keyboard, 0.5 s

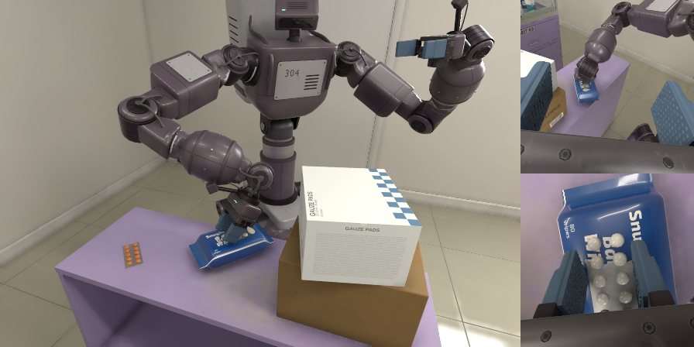R -86 486 640, -51 82 -27, -47 0 88, 43. L 386 50 812, -98 7 -21, -21 5 98, 94. Camera 559, 0 44 90, 100 0 0

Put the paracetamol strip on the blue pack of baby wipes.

R> z19
